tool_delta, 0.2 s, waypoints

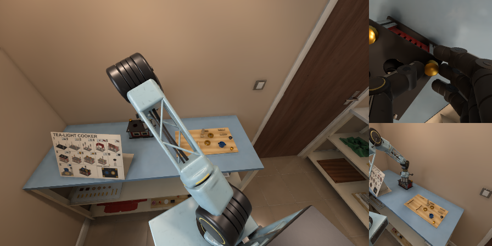R -273 764 735, -1 100 -1, 55 0 -84, 19, tips 0 -21 176, 30 13 176, 0 22 179, -30 14 176. Base. Camera 1758, 0 70 71, 100 0 0

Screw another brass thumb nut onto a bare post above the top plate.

R499501499500500499486t500501499i500499500m500498499r500499500 B500500500
